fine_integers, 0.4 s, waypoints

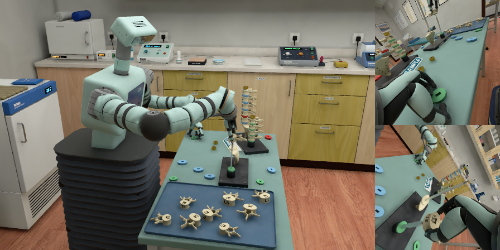R 551 -84 194, 19 -2 -98, 9 100 0, 21, tips 12 16 104, 12 62 105, 5 37 53. L 317 295 -1, -19 -32 -93, -86 51 0, 25, tips 13 -13 90, 14 -65 91, 5 -37 62. Base. Camera 665 -1331 724, -21 91 -36, 97 22 -1
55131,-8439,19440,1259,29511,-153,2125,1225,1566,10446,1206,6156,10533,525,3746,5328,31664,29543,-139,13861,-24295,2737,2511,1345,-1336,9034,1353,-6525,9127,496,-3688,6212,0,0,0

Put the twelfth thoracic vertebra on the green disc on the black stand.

55236,-8448,18378,1258,29512,-149,642,1359,3417,10050,1449,4393,10124,527,3756,5330,31679,29554,-154,13955,-24285,2661,2528,1328,-1319,9040,1350,-6532,9124,498,-3709,6201,16,63,-11
